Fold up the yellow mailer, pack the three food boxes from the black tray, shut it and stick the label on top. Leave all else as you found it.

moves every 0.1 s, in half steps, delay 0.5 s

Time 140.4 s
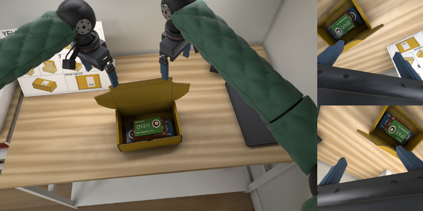C558 R508638369499600499440498420110e577602266 L448638361502600499421502561110e349596283

R497540514 L495540513
R495536519502502501492 L495538519500498500492
R497522509502512501500 L497524509500488500500
R499506491500524500480 L499508491502478501480
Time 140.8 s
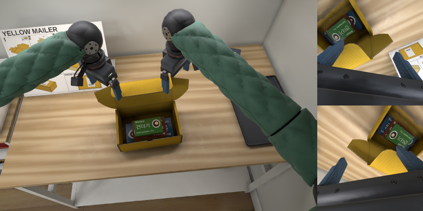C558 R508651366500600499440499420110e579605261 L449651358500600499420501560110e348601280

R500498477501532498500 L504496478502468501500
R498496471501536498484 L505494474502462501484
R493494472500540500500 L512494474502460501500
R489496472500540500484 L515498476500460500484e525512496
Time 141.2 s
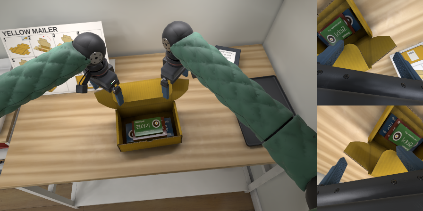C558 R508660368500600500439500420110e576608261 L448660360500600499420501560110e350604279

R486498475500540500500 L518498479500460500500
R482498478500540500486 L520498482500460500486
R482498480500540500500 L521496484500462500500
R482496480500540500490 L522496487501462498490
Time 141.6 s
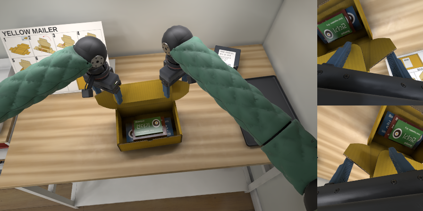C558 R508662366500600500425500434074e577610258 L449661358500600500410500543074e350608277

R481494482500538500500 L521496489501462498500
R485492484500534500493 L515492489500466500493
R498472482500520500500e499500502 L503472480500478500500
R513450481501508503484 L490450475501492498484
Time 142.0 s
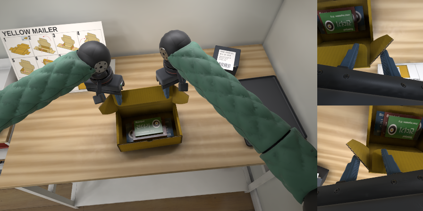C558 R506661361500600500409500458045e576614255 L452661354500600500401500516045e352611275

R538444501500502504500 L461444490500500494500
R550454527499500508486 L441454510501502492487e458484504
R552484556498500510500 L429484535501500492500e463484503
R537514567498500510500 L441514550501500492500e482490504
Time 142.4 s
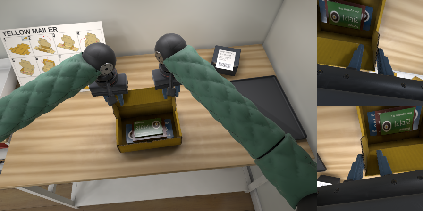C558 R503661358500600500401500483029e574617254 L455661352500600500401500490029e356615273

R516532555 L467532549500500494500
R499532538 L489534536
R493518514 L503518514
hold
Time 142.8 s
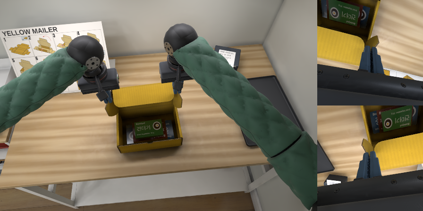C558 R510652359497600500401497487000e579612253 L449652351503600501401503486000e348614272

hold
R498494495
hold
hold
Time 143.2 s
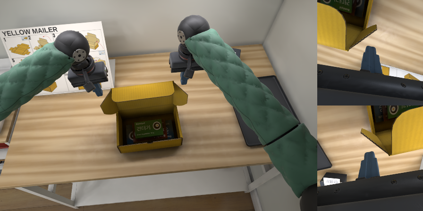C558 R515658370493600498401493487000e575614257 L441658361507600500401507486000e346613272

R495500490500502500500 L510500497500504500500
R491498478500504500500 L521500491500506500500
R488496470 L525498484
R483494472 L524496481
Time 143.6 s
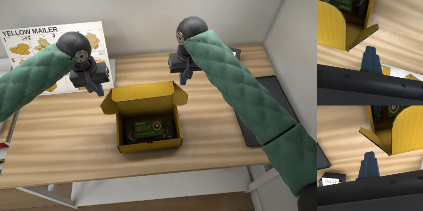C558 R514658370493600499401493487000e575614257 L442658361507600501401507486000e346614272

R477496476 L525496484
R472498479 L527496485501500498500
R481502471 L520500475
R492508459 L513506460
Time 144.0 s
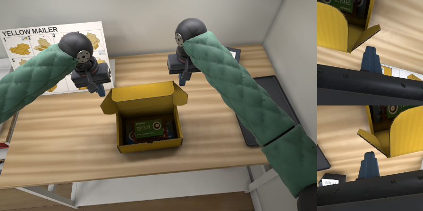C558 R513659369493600499401493488000e575615256 L444659361507600500401507488000e347614273

R501518441 L511516442
R503530429 L513528430e496528477
R503540429 L513542430
R502550437 L512550440
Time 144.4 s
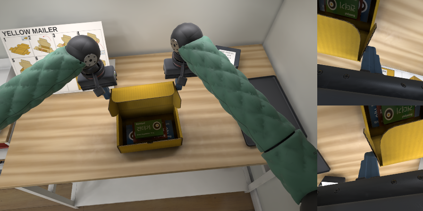C558 R510659364493600499401493488000e575616254 L449659357507600501401507489000e350615272

R501560447 L508560450
R500560455 L509562459
R499560461 L508560462
R498552465 L506552466
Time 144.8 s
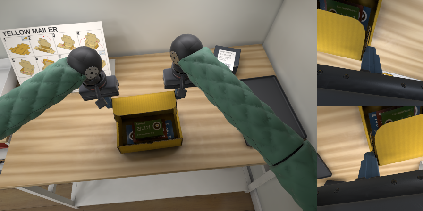C558 R510661354493600500401493488000e581615247 L451661347507600502401507489000e347619268

R497550467 L506550468
R495544474 L505544474
R496528483 L504528484
R495510492
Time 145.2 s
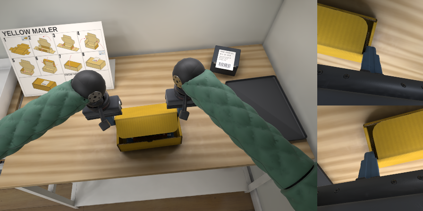C558 R511672343493600500401493489000e585616238 L452672337507600501401507489000e346626262

R495500496
hold
R499496497 L499494497
R522484504500498500500 L481476499500502500500e489486511
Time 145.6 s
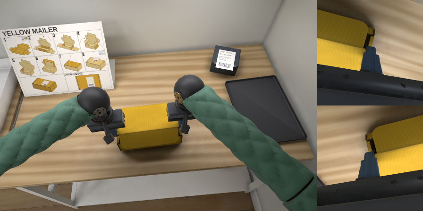C558 R512682338494600499401494489000e586618233 L453682331507600501401507488000e345631257

R548470514504494495510 L461454501500508500518e470476517
R572458531514482486507 L454432509500526504500
R581454547522470474510 L465420515501544509531
R578464565527464467500 L484414520501554509500
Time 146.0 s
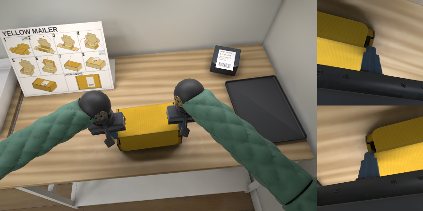C558 R512684337493600499401493489000e586619233 L453684331507600501401507489000e345632257

R572480580530462466505 L499420519500556506513
R565494588529462468500 L513432516500558504500
R559500593529462468505 L519444511501556503509
R556504596530462466500 L527452508500556500500
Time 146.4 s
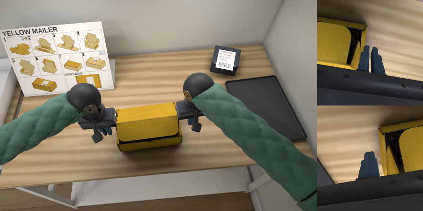C558 R523678342500600505402501480008e590613233 L446674332505600500400505501017e339628259

R554502595530462466504 L534458506500556500512e532450540
R552502594532462467500 L546464509500558500500
R552500594532462467505 L556470510500558500514
R550502594530462466500 L569488509500556500500
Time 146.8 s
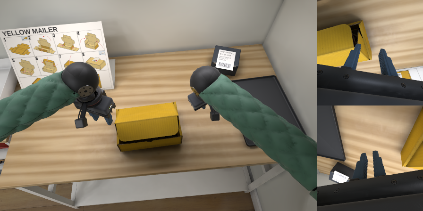C558 R537676359518595526414528458019e594605237 L447660336500600500408500540049e338616269

R550504595530460466500 L579498510500556500515
R544512593532460467500 L584508510500556500500
R537518589531462469500 L582508509501556498509
R524524569525470473500 L568510506501548498500
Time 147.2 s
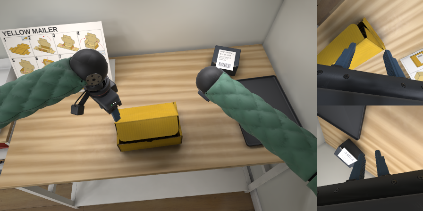C558 R549677379529581551437556446028e592604241 L455652338500600500432500573072e343606276

R512522547518478479503 L554504505503538499500
R502512522511486489500 L529500502502522501500
hold
R499496497503500499500
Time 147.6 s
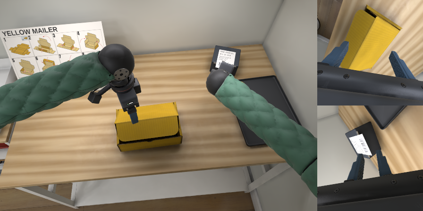C558 R560679399528562573469578446028e589606244 L472653341500600500466500594099e357600282

hold
R499498497
hold
hold
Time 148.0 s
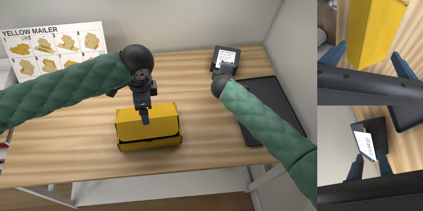C558 R563684408524551583486586452031e584611247 L481655342499600500489500599100e367597284

hold
hold
hold
hold
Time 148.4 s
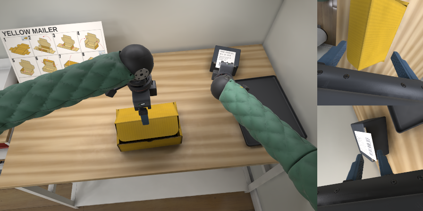C558 R563684407525550583486587452031e583612247 L481655342500600500488500599100e368597284

R500494496
R500492496 L498496495
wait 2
L499496497
hold
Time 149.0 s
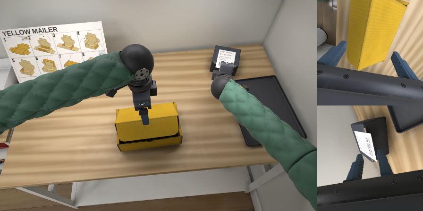C558 R563684408525550583486587452031e584612247 L481655342500600500488500599100e368597284

R502504505500500500497 L500512496501500498490
R508516520 L501540492e520514492
R511524528500502500500 L500562487500500500481e523522489
R511524528 L502564488
R506514517500502500472 L501564492
R504502506 L499566502
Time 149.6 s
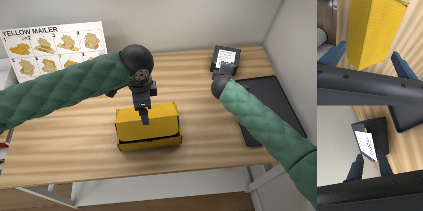C558 R563683407525550583486587452031e584611247 L481654342500600500488500599100e367597284

L497560507
L496548511
L495534513
L497524507
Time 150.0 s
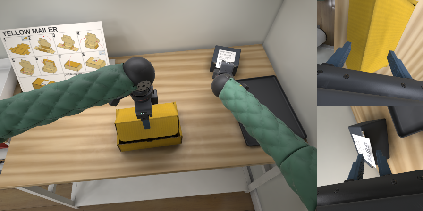C558 R565688413525550583485587452028e579615251 L482666340500600500488500599081e368601282

R498502495 L501520498500500500503
R498484493 L502524488
R496460488 L502528484500500500507
R492432476 L499526478
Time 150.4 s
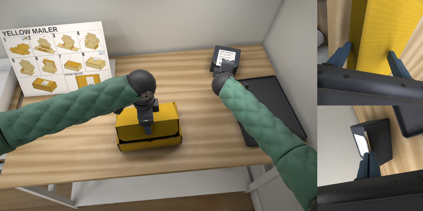C558 R566687414526548584486588454002e577615252 L481678341500600500488500599081e372606279

R490408469e542448496 L499520478499500497503
R493412472 L499516480
R495432479 L499516485
R495466490 L499514491
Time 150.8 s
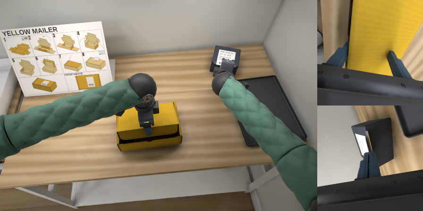C558 R566686414526548584486588454000e578615252 L482683342500600500488500599084e373608278

R497490497 L500510496
Le523494502
L494488500497500501488
L484462509
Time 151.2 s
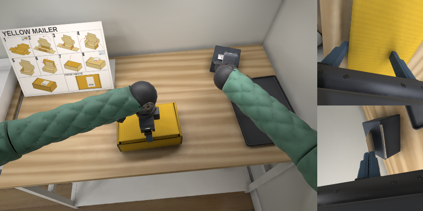C558 R564672410526550583485587453000e588605248 L482687339501600501488499599091e372611276

L467442526500500500464
L445440544
L432452556500500500474
L429460563
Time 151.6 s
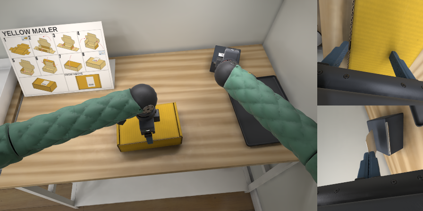C558 R564668409526550583485587452000e589603248 L482689339501600501488499599091e373611276

L439468556498500499486
L450474543
L469480527
L483490511502500501500
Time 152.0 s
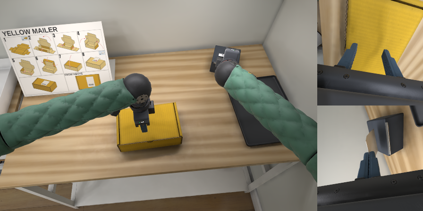C558 R564668409526550583485587452000e589602248 L478682343500600501488499599055e368607279

hold
hold
hold
R476494472500494500500
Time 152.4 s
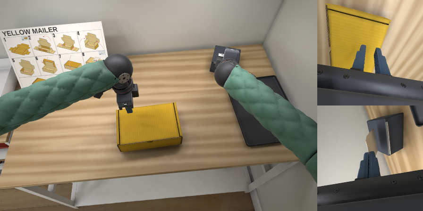C558 R564668409526550583485587452000e589602248 L465675355501600499488501599020e362602281

R453492444500486500500
R435490418500480500500 L500496496
R425486410500478500500
R419488403500478500500
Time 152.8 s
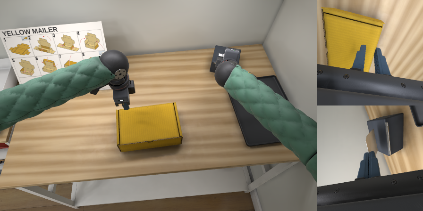C558 R564668409526550583485587452000e590602248 L462674358500600500488500599020e360601282

R419490408500478500500
R418490405500476500500
R418490405500476500500
R420490406500476500500
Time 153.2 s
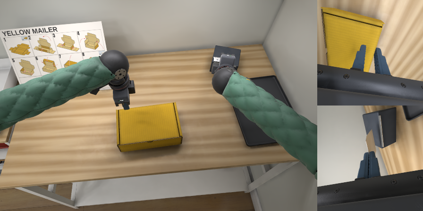C558 R556667400519550584489586451000e594599242 L462674358500600500488500599020e360601282

R417490407500478500500
R413492414500480500500
R404496419500484500500e496514494
R398500430e482536502
